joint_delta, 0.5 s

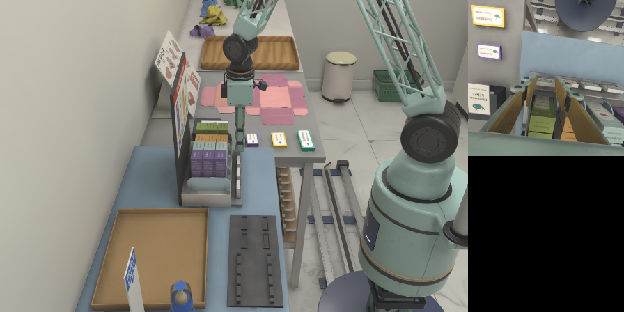R joints 26 28 128 0 24 -26, 549 -248 79, 0 0 -100, 0 100 0, 47. Torso joints 63. Camera 556 1067 914, 1 -83 -56, -100 -1 0

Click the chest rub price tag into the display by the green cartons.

R500530508501462500492
